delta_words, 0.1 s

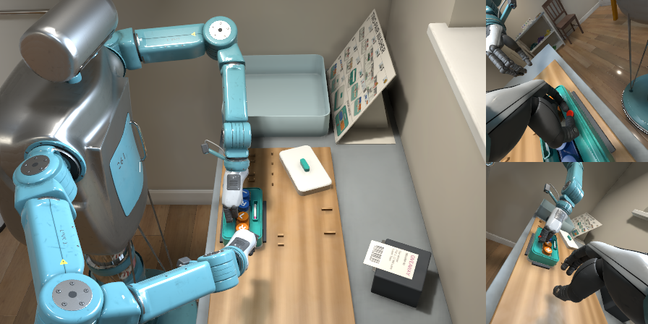R -50 937 681, 1 97 25, 46 -22 86, 33, tips 15 23 125, 24 71 125, 6 71 125. L -82 1001 879, -3 99 13, 4 -13 99, 6, tips 18 -31 107, 19 -59 108, 6 -45 63. Base. Camera 1067, -3 68 73, 100 5 0

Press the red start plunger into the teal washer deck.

R right 0 tipaway 0 open 1t500500500i500500500m500500500 L right 0 open 6t499505501i499493500m500501502 B500500500
